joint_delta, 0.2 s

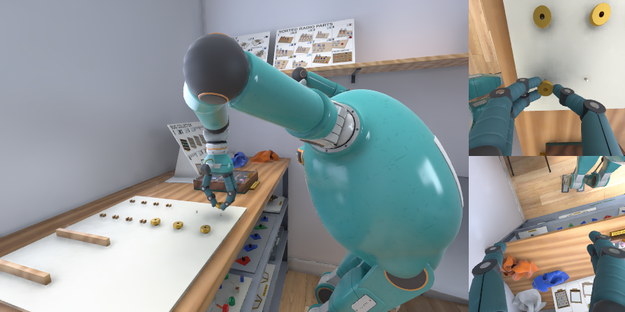R joints 143 116 -83 129 125 -110 -42, 291 -358 245, 0 0 -100, 0 100 0, 126, tips 0 -75 146, 12 74 147, -12 74 147. L joints 125 104 -106 141 -84 73 66, 331 299 49, 1 -1 -100, 99 11 0, 16, tips 0 17 145, 12 -17 146, -12 -16 146. Torso joints 413. Base. Camera -43 822 299, 51 -84 -17, -86 -52 -3

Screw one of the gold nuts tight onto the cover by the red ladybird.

L505502506501509508499485t500486495i500512496m500510496 B500500500
